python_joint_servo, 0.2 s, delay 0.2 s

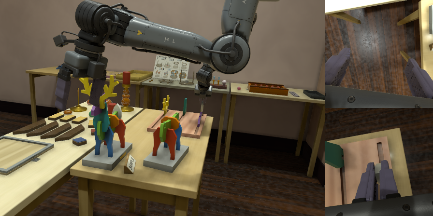R joints -18 60 -40 86 -13 -59 -23, 182 -576 100, 1 -58 -81, -100 -1 -1, 10. L joints 1 4 11 105 58 -97 92, 424 400 284, 22 1 -98, -33 -94 -8, 94. Torso joints 738. Base. Camera 77 986 452, 21 -94 -25, -97 -23 6
right.servo_j([-0.311, 1.050, -0.705, 1.508, -0.234, -1.035, -0.399])
right.gripper.move(0.010)
left.servo_j([0.015, 0.065, 0.197, 1.825, 1.011, -1.685, 1.610])
left.gripper.move(0.094)
torso.move(0.738)
base.move(0.000, 0.000, 0.000)

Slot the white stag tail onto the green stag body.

right.servo_j([-0.286, 1.133, -0.841, 1.783, -0.125, -1.195, -0.479])
right.gripper.move(0.000)
left.servo_j([0.015, 0.065, 0.196, 1.826, 1.012, -1.684, 1.611])
